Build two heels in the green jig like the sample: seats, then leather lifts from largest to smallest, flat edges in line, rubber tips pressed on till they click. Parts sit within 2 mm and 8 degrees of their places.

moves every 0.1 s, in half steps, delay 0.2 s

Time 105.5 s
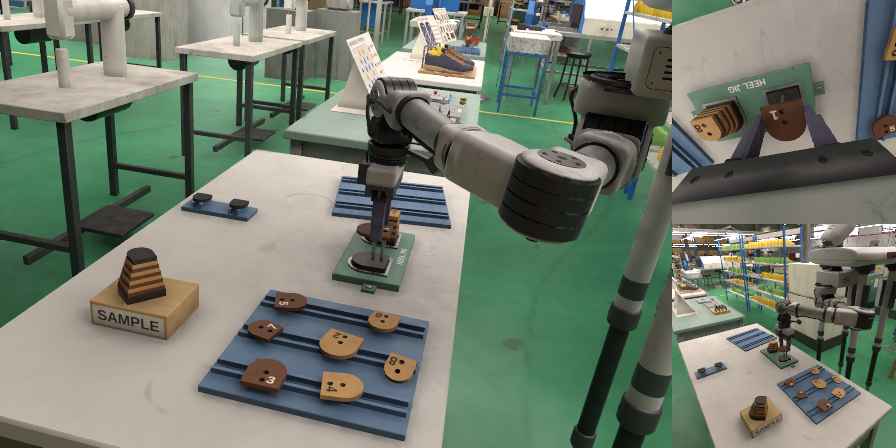C523 R530603489500600500477500403054e567552406

R499502498
R499506498
R500510500
R500512500
R500508500
R500504500
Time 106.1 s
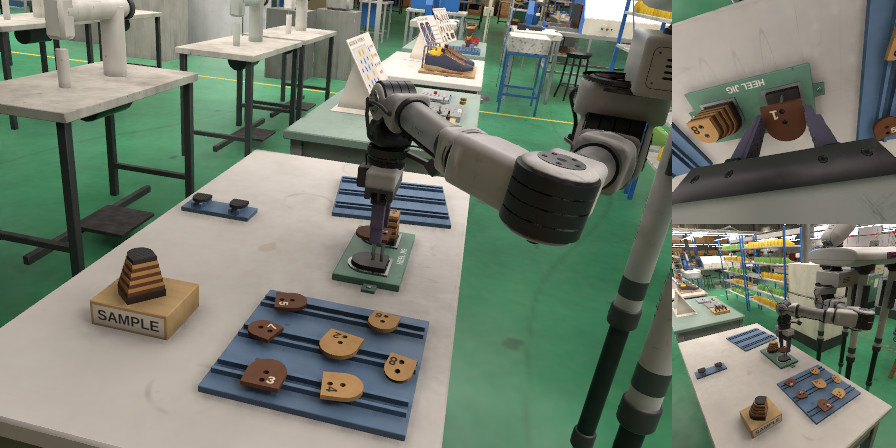C523 R530605489500600500477500403054e567552406

hold
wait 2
R500508500
R500516500
R500528500
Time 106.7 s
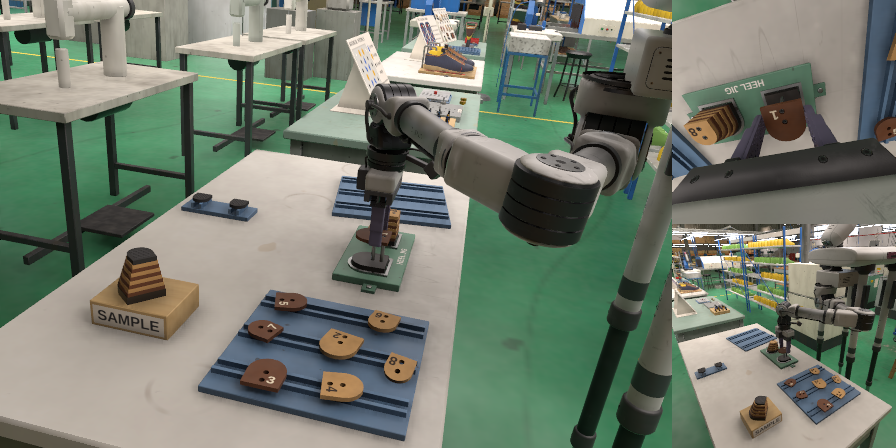C523 R530605489500600500477500403054e567553406

R500534500
R500536500e502526499
R500530500
R500524500
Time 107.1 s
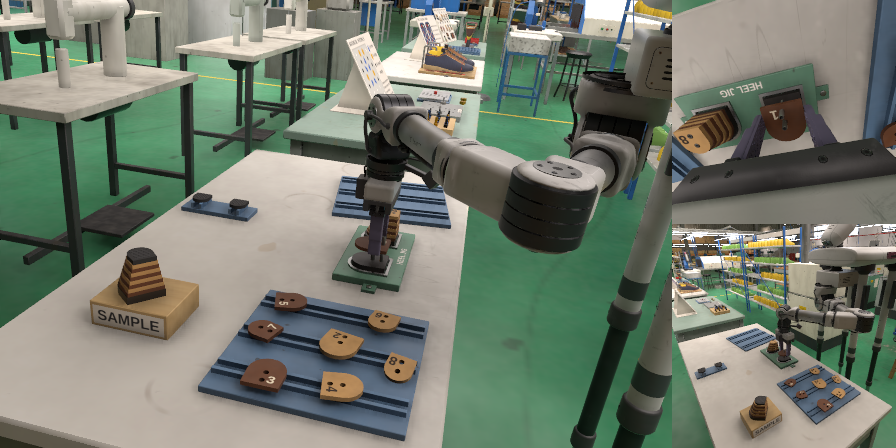C523 R530610489500600500477500403054e567555406

R500516500500500500510
R500510500
hold
hold
